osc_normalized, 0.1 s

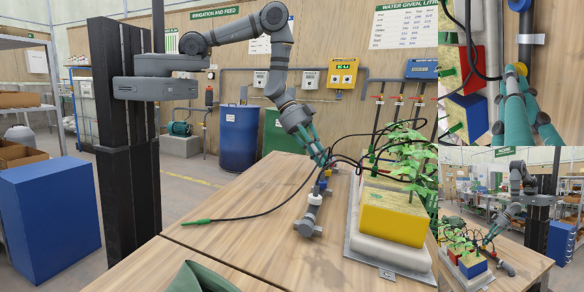R 670 112 86, 65 -23 -73, -65 -67 -37, 14. Base. Camera 724 -691 320, -46 85 -25, 87 49 2

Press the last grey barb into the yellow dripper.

[0.000, 0.000, 0.014, 0.000, 0.000, 0.000, 1.00, 0.000, 0.000, 0.000]
